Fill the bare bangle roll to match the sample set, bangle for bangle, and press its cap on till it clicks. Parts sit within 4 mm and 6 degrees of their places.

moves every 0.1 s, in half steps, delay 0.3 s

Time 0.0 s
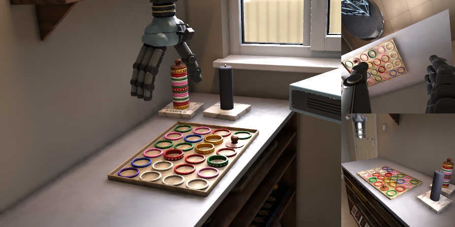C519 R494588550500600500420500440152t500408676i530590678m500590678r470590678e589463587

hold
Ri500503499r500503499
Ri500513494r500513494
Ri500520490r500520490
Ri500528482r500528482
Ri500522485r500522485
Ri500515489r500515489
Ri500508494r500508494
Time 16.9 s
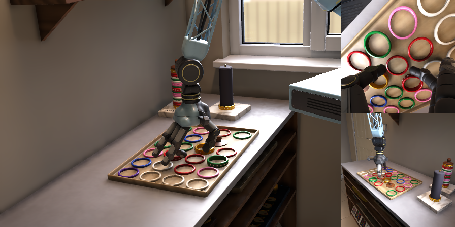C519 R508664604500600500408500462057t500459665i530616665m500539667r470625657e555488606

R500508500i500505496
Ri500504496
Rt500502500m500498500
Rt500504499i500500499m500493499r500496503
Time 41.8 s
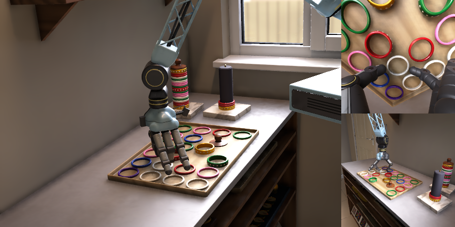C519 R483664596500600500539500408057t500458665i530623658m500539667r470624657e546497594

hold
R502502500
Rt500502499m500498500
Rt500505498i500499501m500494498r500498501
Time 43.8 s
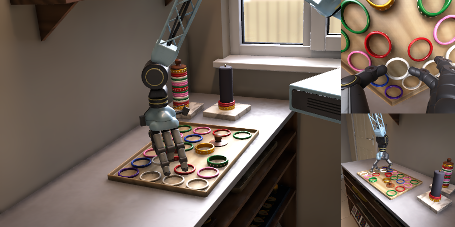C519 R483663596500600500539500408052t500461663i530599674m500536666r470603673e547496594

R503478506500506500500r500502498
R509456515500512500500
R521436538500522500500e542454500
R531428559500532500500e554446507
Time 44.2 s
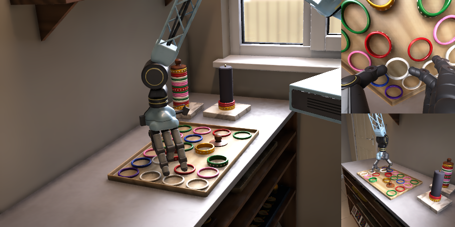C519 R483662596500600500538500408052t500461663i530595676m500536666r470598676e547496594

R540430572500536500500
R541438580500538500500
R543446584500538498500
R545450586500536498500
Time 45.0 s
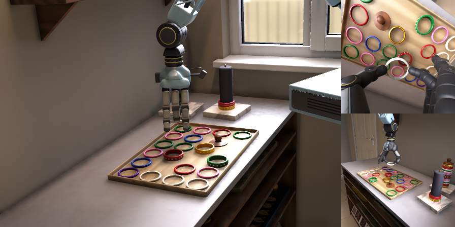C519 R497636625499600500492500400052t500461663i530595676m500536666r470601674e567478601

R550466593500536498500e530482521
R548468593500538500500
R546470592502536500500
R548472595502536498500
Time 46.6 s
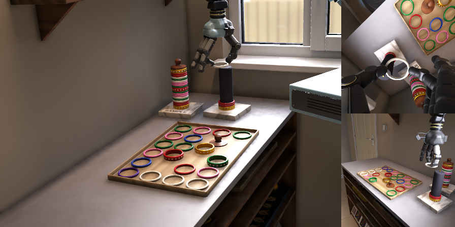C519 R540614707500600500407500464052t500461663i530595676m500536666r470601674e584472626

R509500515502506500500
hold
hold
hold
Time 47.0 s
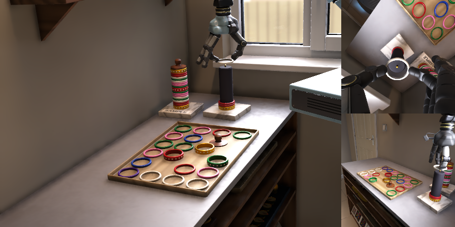C519 R546614717500600500403500477052t500461663i530595676m500536666r470601674e583474631

hold
hold
hold
R498516500
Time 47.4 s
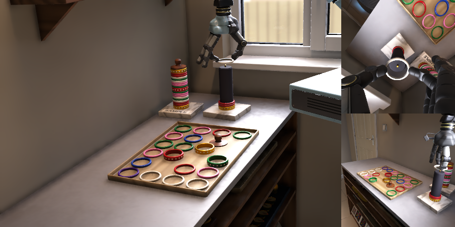C519 R546614717500600500403500477052t500461663i530595676m500536666r470601674e582474631

R498532500
R498538500504500500500
R500536498510500503500
R503542494522500506500
R501550494531500509500
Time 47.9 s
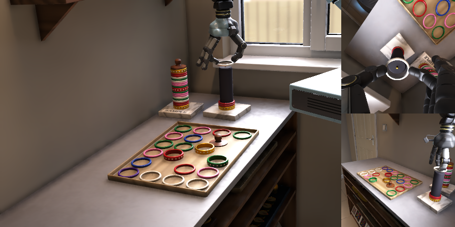C519 R545617717500600500403500477052t500461663i530595676m500536666r470601674e581476633

R499554492537500509500
R499556494539500509500
R498556496539500509500
R498556496539500509500
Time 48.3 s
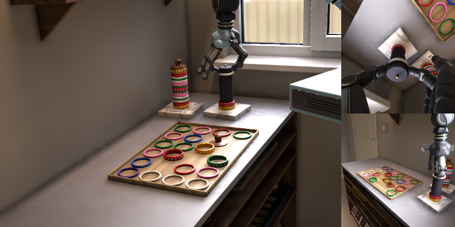C519 R546627717497599514403500477051t500461663i530595676m500536666r470601674e579476631

R498556496539500509500
R498558496539500509500
R498558498541498510500e442556519
R498556498537498509500e436566521
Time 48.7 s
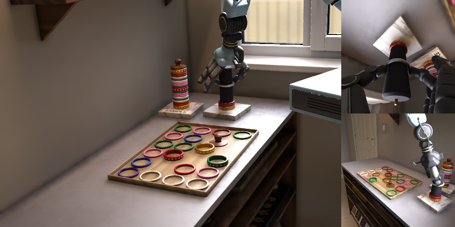C519 R546639716490591541403500477051t500461663i530595676m500536666r470601674e574479628

R498544498524500506500e450554516
R498528500t500507498m500491498r500505497
R498514500t500503499m500497499r500502499
Rt500500501m500500501r500500501
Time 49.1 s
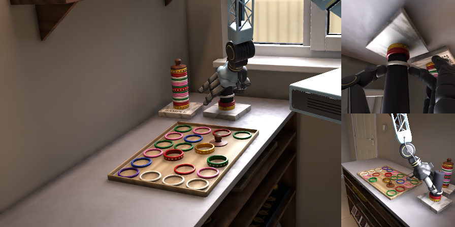C519 R546650716485575565403500477051t500461663i530595676m500536666r470601674e562490631

Rt500499502m500501502
Rt500499503m500502503
Rt500498503m500502503r500499501
Rt500499503i500505497m500502503r500504498
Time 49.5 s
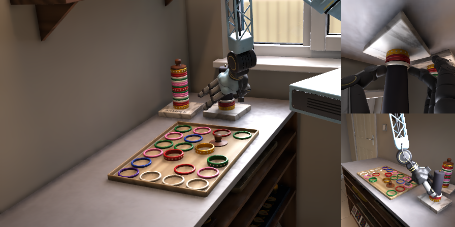C519 R546654716484572568403500477052t500460663i530595676m500536666r470602674e559494633

hold
Ri500505498r500504497
Rt500501500
Rt500501499r500502499
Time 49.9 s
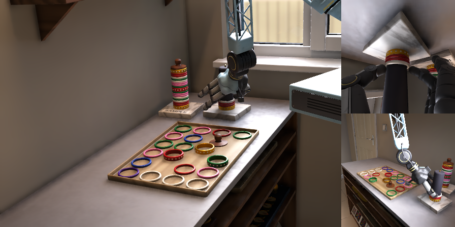C519 R545654716484572568403500477057t500458667i530595676m500538669r470602674e559494633

R500502502t500502499r500498501
Rt500501499r500497502
Rr500499501
Rr500500501
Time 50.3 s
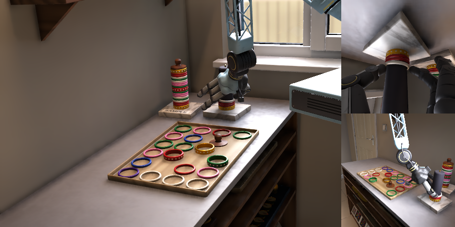C519 R545654716484572568403500477057t500458667i530601674m500539670r470606671e558494633

R498500498r500501500
R495496486494498499500r500501499
R489492467488498501500t500500499i500524483m500501497r500518487
R472490451478498500500t500502499i500524484m500499499r500520485
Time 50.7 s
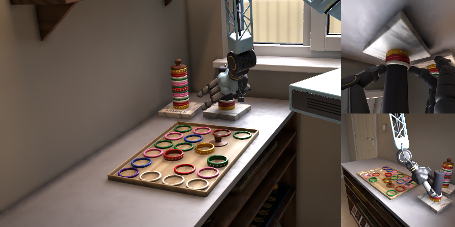C519 R546654716484572568403500477057t500459667i530600674m500539670r470605673e558494633

R453494440468498499500t500505499i500515489m500495499r500513490
R439498438464498499500i500496503r500500499
R435502442462498497500t500505498i500492506m500496499r500495504
R433504444462498495500i500492506m500497499r500492506
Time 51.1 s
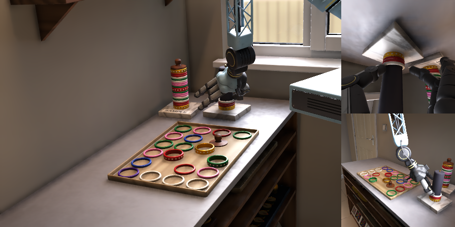C519 R543653709483578561403498476058t500457666i530617663m500539669r470616664e562489630

R431508444462498493500t500497500i500509493m500505499r500507494
R428510446463500491500i500511491m500505499
R426512447463500487500t500496501
R428514452463500485500
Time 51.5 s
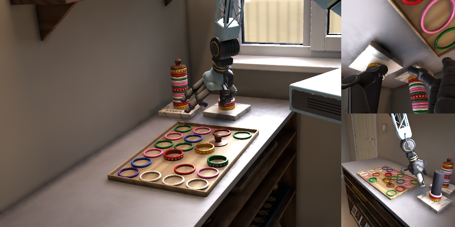C519 R529654696485591538403494476048t500463665i530614666m500534668r470616664e564486625

R430518454465500485500e452548498
R435520458475500488500
R443520461485502493500
R460516470t500500499
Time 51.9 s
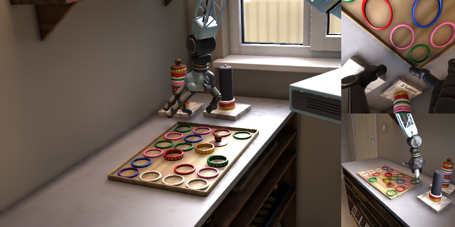C519 R514657684494599513403497477056t500459665i530624657m500539667r470624657e556492622

R473512482
R487506491t500500499
R496502498t500499500
Rt500499500
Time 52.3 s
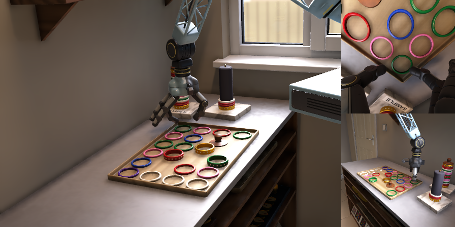C519 R502661676501600500402501478056t500459665i530625657m500539667r470624657e547500620

hold
hold
hold
hold
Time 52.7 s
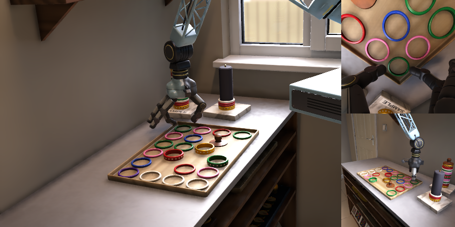C519 R500662674500600500402500479057t500459665i530625657m500539667r470624657e547501619

R496508504
R491518507
R494522505500500502500
R498522502
R502518500
R500516500500500502500
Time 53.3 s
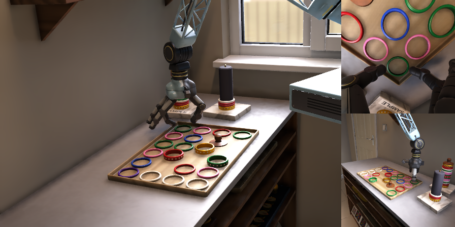C519 R499664675500600500402500479057t500458665i530625657m500539667r470624657e546503620

R500508500
Rt500500501
Rt500501500m500499497
Rm500496493
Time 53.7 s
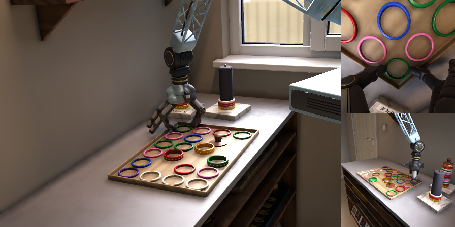C519 R499668675499600500402499479057t500458664i530625657m500539667r470624657e545505623

Rt500504499i500498502m500495499r500499501
Rt500504499i500496504m500496501r500496504
Ri500494505m500496503r500495505
Rt500504498i500492506m500495499r500493506
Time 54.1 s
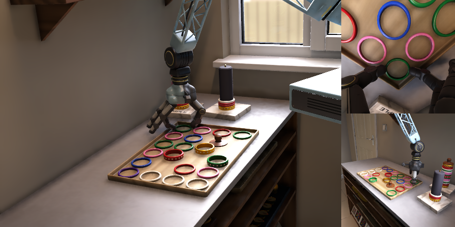C519 R499668675499600500402499479055t500459664i530625657m500537663r470624657e545505623

Rt500504499i500493505m500494499
R500502500t500504499i500493505m500494498
R500500500t500505499i500494504m500493498r500495504
Ri500494504m500492498r500494504
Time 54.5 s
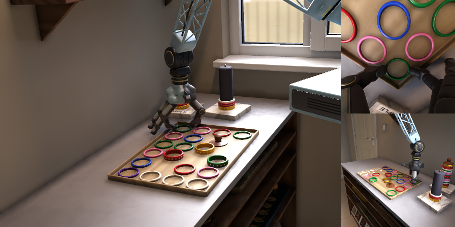C519 R499668675499600500402499479052t500461663i530617663m500537666r470619662e545505623

R500496500t500506498i500494504m500491497r500493505
R500488500500500498500t500507498i500494504m500490497
R500482500i500493504m500489497r500494504
R500478500500500498500t500508497i500493504m500488496
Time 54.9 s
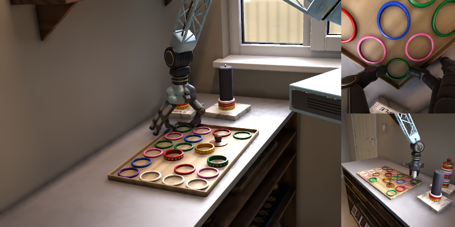C519 R499668675499600500402499479052t500461663i530610667m500537666r470612667e545505623

R502478500t500509497i500492504m500487496r500495503
Ri500493504r500496502
R500496500i500494503r500496502
Rr500496502
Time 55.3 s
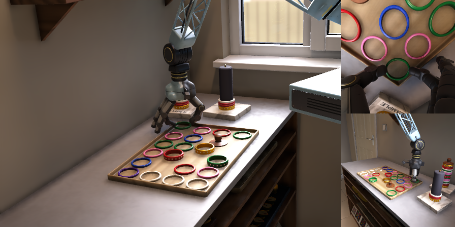C519 R499663675500600500402500479052t500461663i530602673m500537666r470606671e546503621

Ri500497501r500495502
R502496500
R502478500r500496502e507488489
R506454505r500496502e518472483
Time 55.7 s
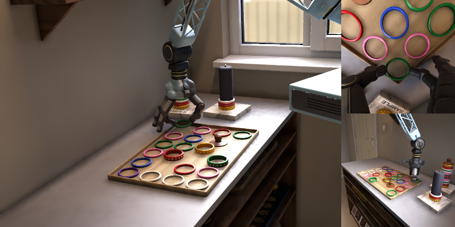C519 R499663675500600500402500478052t500461663i530596676m500537666r470601674e546502621

R515426511e531456485
R526410522e545444488
R535406531e551444494
R543410538e552448499
